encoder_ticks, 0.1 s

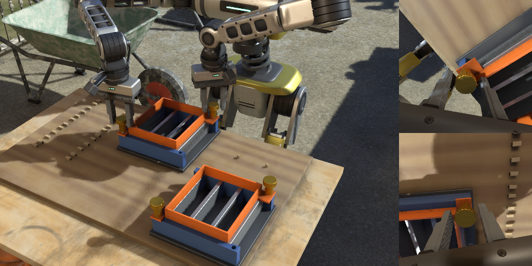R joints 101 33 -104 87 -80 82 -135, 498 -154 106, 0 0 -100, 11 -99 0, 40. L joints 116 18 -113 118 -74 66 131, 326 28 106, 0 -1 -100, 64 -77 0, 40. Torso joints 391. Base. Camera 1321 525 781, -72 -39 -57, -47 88 -1
3193,2424,868,3035,1132,2987,517,40,3364,2254,762,3388,1212,2803,3538,40,391,0,0,2048

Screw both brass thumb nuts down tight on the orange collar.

3193,2424,867,3035,1133,2987,517,0,3364,2255,763,3387,1212,2804,3537,0,391,0,0,2048
